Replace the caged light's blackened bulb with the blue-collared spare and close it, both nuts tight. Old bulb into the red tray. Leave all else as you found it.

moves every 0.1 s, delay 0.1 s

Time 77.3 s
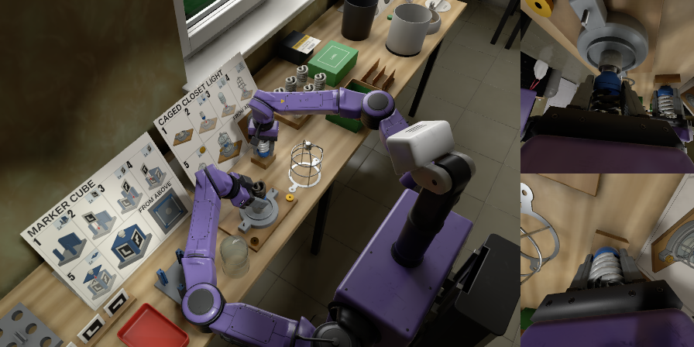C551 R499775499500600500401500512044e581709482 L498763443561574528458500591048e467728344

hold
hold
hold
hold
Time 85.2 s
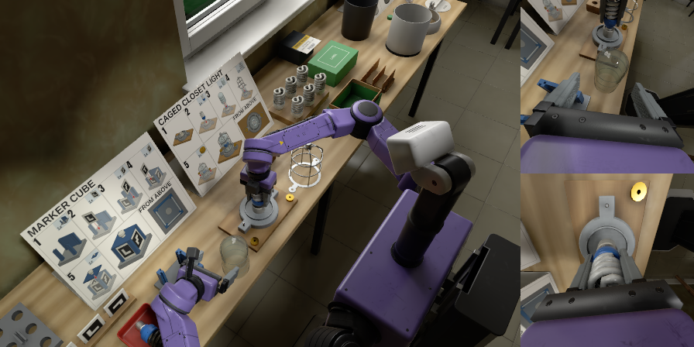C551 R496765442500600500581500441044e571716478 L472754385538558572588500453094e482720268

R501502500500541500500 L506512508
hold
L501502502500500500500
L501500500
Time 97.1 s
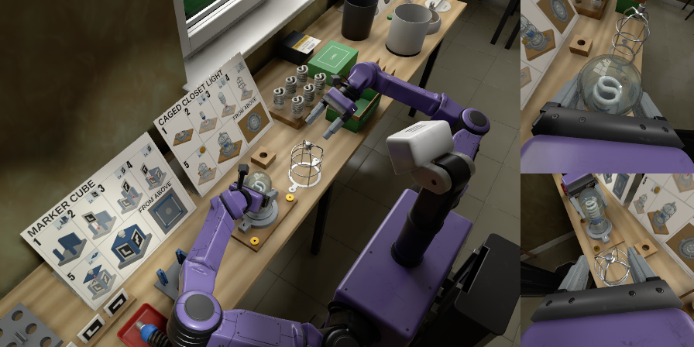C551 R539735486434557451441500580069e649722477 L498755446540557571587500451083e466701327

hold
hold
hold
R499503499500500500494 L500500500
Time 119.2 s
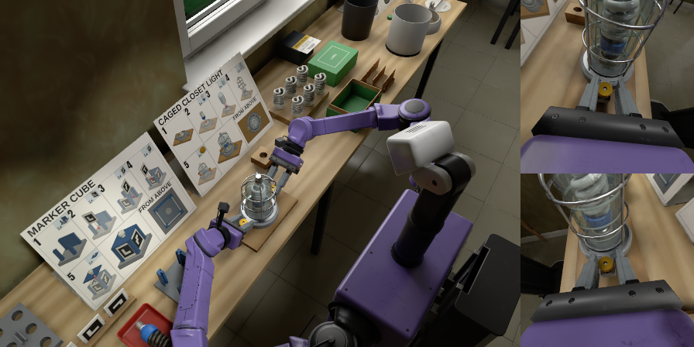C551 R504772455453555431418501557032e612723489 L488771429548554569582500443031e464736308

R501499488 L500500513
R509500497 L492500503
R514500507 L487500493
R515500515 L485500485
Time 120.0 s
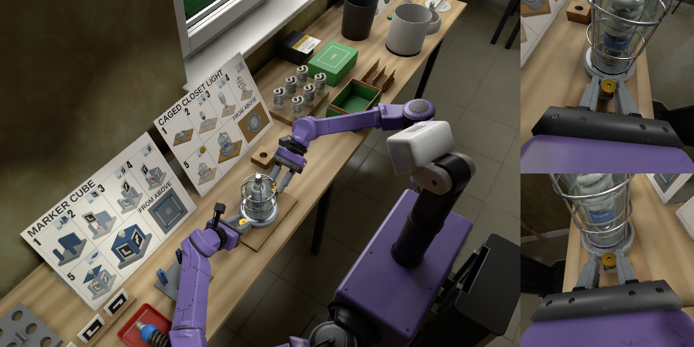C551 R507772458452554431418500558031e615723489 L484771426548554569582500443031e464735305

R487500493 L514500507
R486500485 L515500515
R486500482 L515501518
R493500483 L509501517
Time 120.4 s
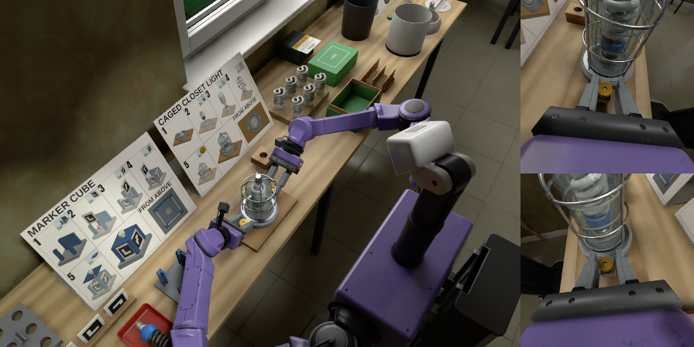C551 R503772454452555431418501557032e612723489 L488771430547555569582501443031e464735308

R501499488 L500500513
R509499497 L492500503
R514499507 L487499493
R515500515 L485500485
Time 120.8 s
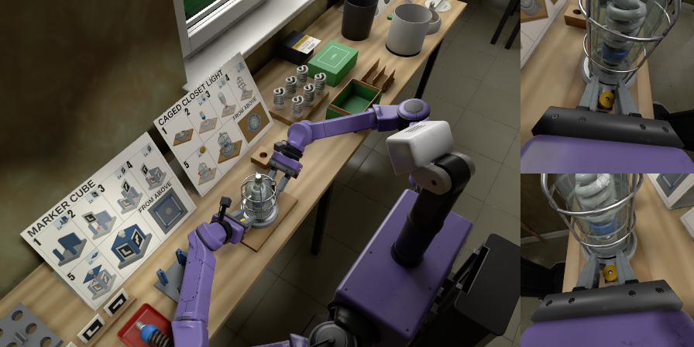C551 R505772453452554432418500558032e613723489 L487772431549554568582499442031e464736310

R514500517 L484500482
R512501513 L487499486
L491499492
hold
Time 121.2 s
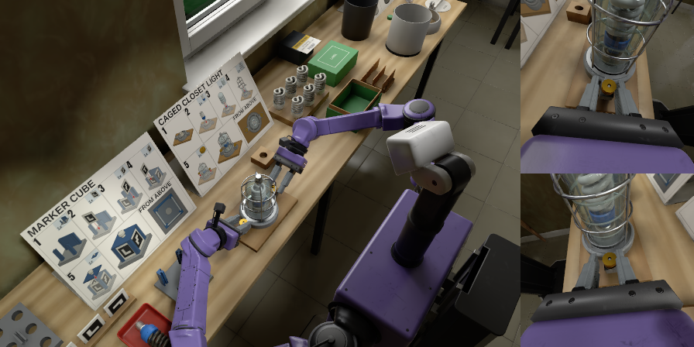C551 R508772457451554432418499558032e616723489 L484772427549554568582499442031e464736306

R502500500
hold
hold
R497500503 L502500496
R492500504 L507500495
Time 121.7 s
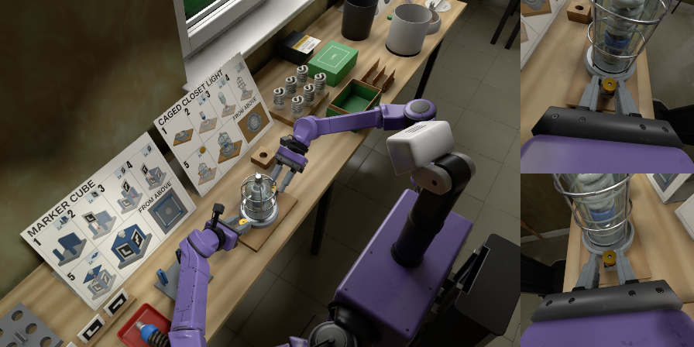C551 R508772458451554432418500558032e616723489 L483772427549554568582499442031e464736305

R488500500 L511500500
R485500492 L514500508
R485500485 L514500515
R486500482 L515500518
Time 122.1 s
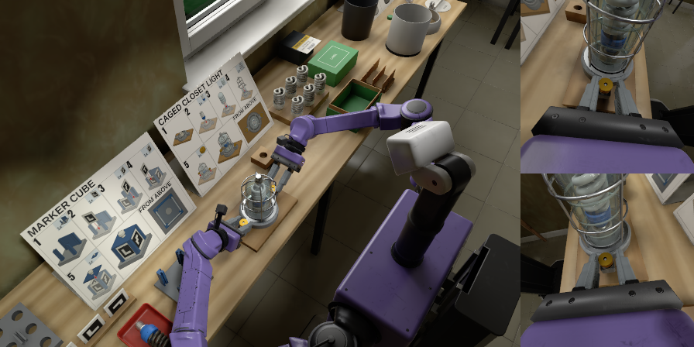C551 R505772457453555431418501557032e612723489 L486772427548555569582500443031e464735306

R493500483 L509500517
R502499487 L501500513
R509499497 L492500503
R514499507 L487499493
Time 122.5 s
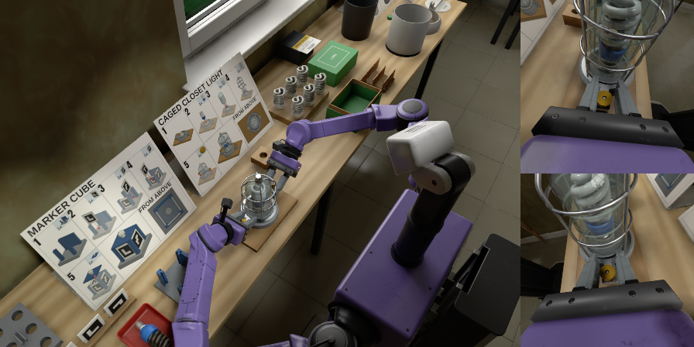C551 R504772452452555431418500557032e612723489 L488772432548554569582500443031e464736311

R515500515 L485499485
R514500517 L486499481
R507500516 L492499482
R499500512 L500499487
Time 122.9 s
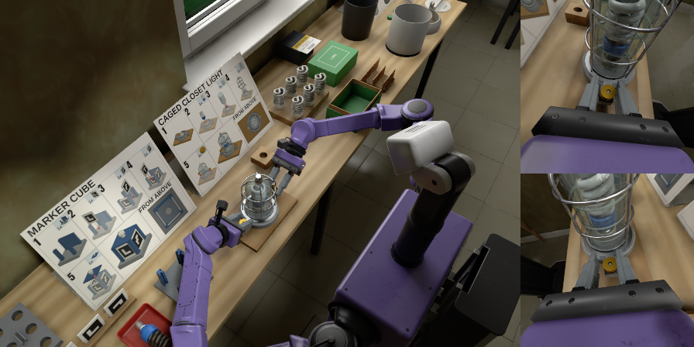C551 R507772456451554432418499558032e616723489 L484772428549554568582499442031e464736306

R491500503 L509500497
R486500493 L513500508
R485501485 L514500515
R487500483 L515500518
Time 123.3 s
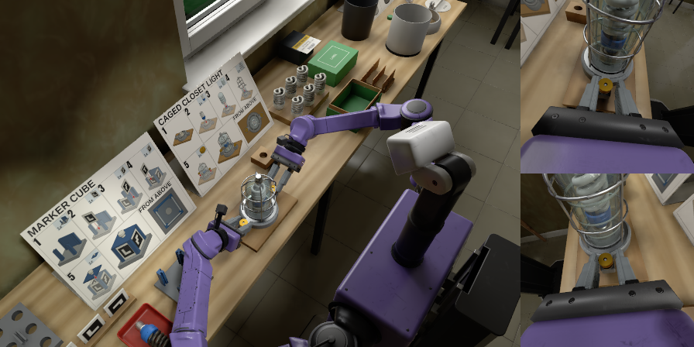C551 R505772457452554431418501557032e612723489 L486771427547554569582500443031e464735306

R493499484 L509500517
R501499487 L500500513
R509499497 L492500503
R515500506 L487499493
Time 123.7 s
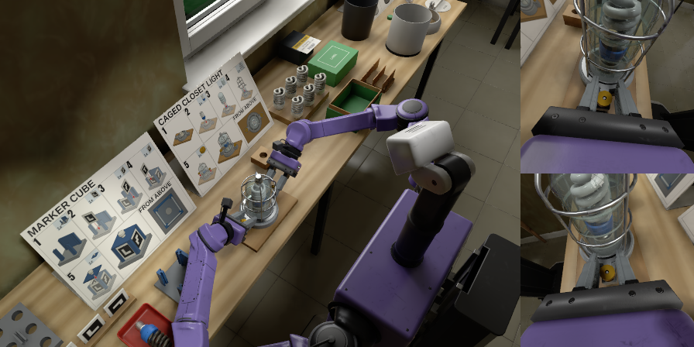C551 R503772452452555431418500557031e612723489 L488772432548555569582500443031e464736311

R515500515 L486500485
R514500517 L486500481
R507500516 L492499482
R499500512 L500499487
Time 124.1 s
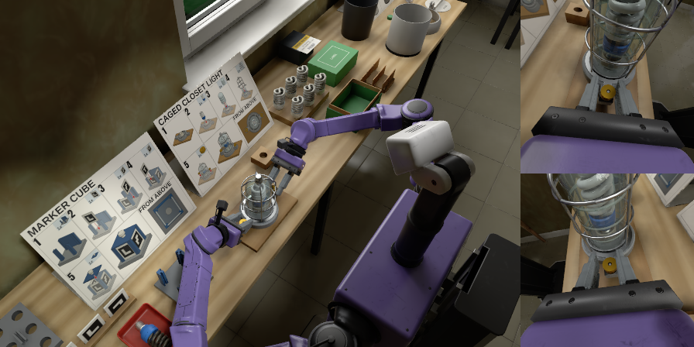C551 R507772456451554432418500558032e616723489 L484772428549554568582499443031e464736306

R490500503 L508499497
R486500493 L513500507
R485500485 L514500515
R486500483 L515500519
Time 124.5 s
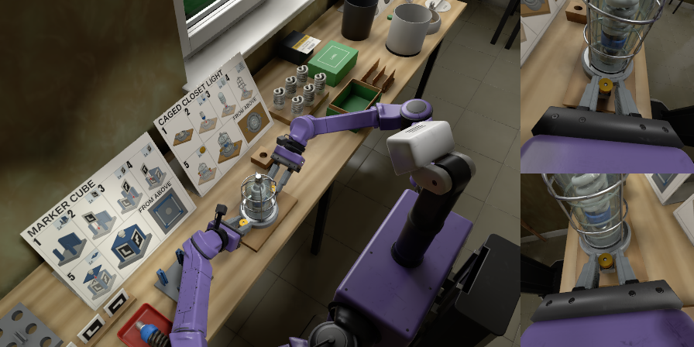C551 R505772456453554431418501557032e613724489 L486771428548555569582500443031e464735306

R493500483 L508500517
R502499487 L501500513
R509499497 L492500503
R514500507 L487500493
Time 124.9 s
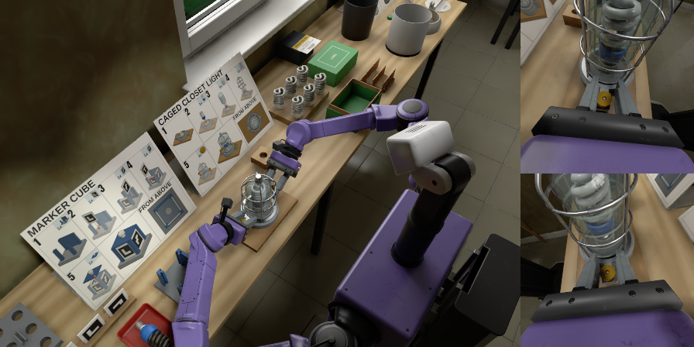C551 R504772452452555431418500557032e612723489 L488771432548554569582500443031e464736311

R515500515 L486500484
R515500517 L485500481
R507500516 L492499482
R499500512 L500499487
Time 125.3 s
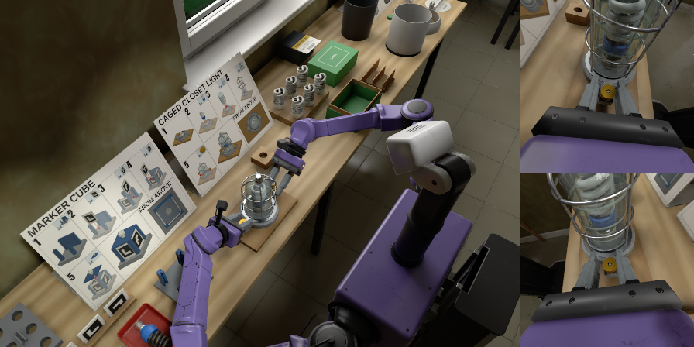C551 R507772456451554432418499558032e616724489 L484772428549554568582499442031e464735306

R491500503 L509500497
R486500493 L514500508
R485500485 L514500515
R486500483 L515500518
